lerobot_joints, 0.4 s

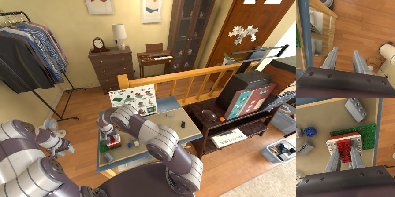R joints -42 45 23 70 0 41 40, 418 135 96, 1 1 -100, -3 100 1, 30. L joints 35 35 28 86 0 32 -33, 404 426 98, -1 -1 -100, -3 100 0, 44. Torso joints 740. Base. Camera 21 -22 821, 69 -21 -69, -29 -96 0
{"right_j1.pos": -42.0, "right_j2.pos": 45.4, "right_j3.pos": 23.4, "right_j4.pos": 69.9, "right_j5.pos": 0.2, "right_j6.pos": 40.6, "right_j7.pos": 40.4, "right_grip.pos": 32, "left_j1.pos": 34.5, "left_j2.pos": 34.7, "left_j3.pos": 28.0, "left_j4.pos": 86.1, "left_j5.pos": -0.1, "left_j6.pos": 31.7, "left_j7.pos": -32.7, "left_grip.pos": 47, "t1.pos": 740.0, "forward.pos": 0.0, "left.pos": 0.0, "turn_left.pos": 0.0}

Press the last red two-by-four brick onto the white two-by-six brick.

{"right_j1.pos": -41.9, "right_j2.pos": 45.6, "right_j3.pos": 23.3, "right_j4.pos": 69.8, "right_j5.pos": 0.7, "right_j6.pos": 40.8, "right_j7.pos": 39.9, "right_grip.pos": 22, "left_j1.pos": 34.5, "left_j2.pos": 34.5, "left_j3.pos": 28.0, "left_j4.pos": 86.3, "left_j5.pos": -0.1, "left_j6.pos": 31.6, "left_j7.pos": -32.6, "left_grip.pos": 47, "t1.pos": 740.4, "forward.pos": 0.0, "left.pos": 0.2, "turn_left.pos": 0.0}
